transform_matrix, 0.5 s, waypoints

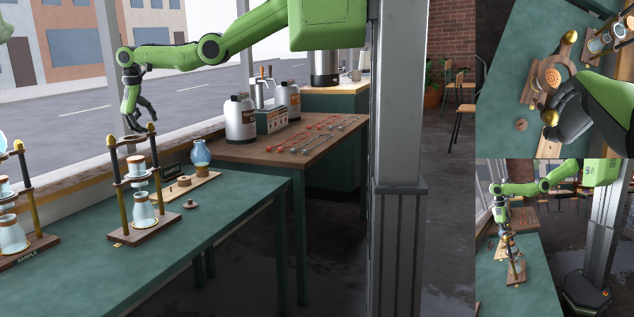R 639 -196 354, -32 -49 -81, 50 64 -59, 35, tips 15 22 124, 24 71 125, 7 72 125, -10 40 66. Base. Camera 3 1015 595, 26 -93 -28, -97 -25 -7
matrix: -0.806 0.497 -0.322 0.639 0.591 0.641 -0.490 -0.196 -0.037 -0.585 -0.810 0.354; gripper: 0.035; thumb: 0.015 0.022 0.124; index: 0.024 0.071 0.125; middle: 0.007 0.072 0.125; ring: -0.010 0.040 0.066
base: 0.000 0.000 0.000

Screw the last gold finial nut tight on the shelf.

matrix: -0.878 -0.380 0.292 0.633 -0.479 0.708 -0.519 -0.197 -0.009 -0.595 -0.803 0.352; middle: 0.006 0.072 0.125; ring: -0.010 0.040 0.065
